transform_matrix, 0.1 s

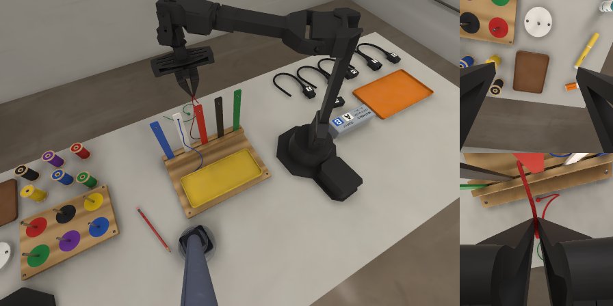R 319 -189 225, -16 -1 -99, 27 96 -5, 2. L 301 470 321, -3 2 -100, -1 100 2, 66. Camera -105 -36 651, 41 -27 -87, -55 -84 0
right matrix: -0.950 0.269 -0.156 0.319 0.273 0.962 -0.008 -0.189 0.148 -0.051 -0.988 0.225; gripper: 0.002
left matrix: -1.000 -0.008 -0.026 0.301 -0.008 1.000 0.018 0.470 0.026 0.018 -0.999 0.321; gripper: 0.066

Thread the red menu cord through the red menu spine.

right matrix: -0.951 0.268 -0.156 0.319 0.273 0.962 -0.008 -0.188 0.148 -0.050 -0.988 0.222
left matrix: -1.000 -0.008 -0.027 0.300 -0.009 1.000 0.016 0.470 0.027 0.016 -1.000 0.321
